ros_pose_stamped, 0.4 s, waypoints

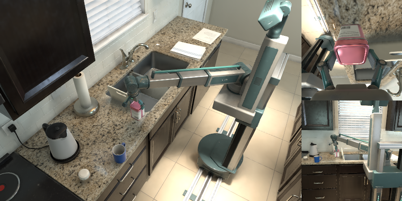R 559 578 167, -1 -22 -98, 100 -5 0, 81. Camera -81 1452 1281, 37 -61 -70, -85 -53 1
pose: {position: {x: 0.5586, y: 0.5776, z: 0.1674}, orientation: {x: 0.721, y: 0.684, z: -0.078, w: 0.075}}
gripper: {position: 0.0807}

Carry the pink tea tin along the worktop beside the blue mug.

pose: {position: {x: 0.5867, y: 0.7178, z: 0.1460}, orientation: {x: 0.709, y: 0.698, z: -0.073, w: 0.073}}
gripper: {position: 0.0711}
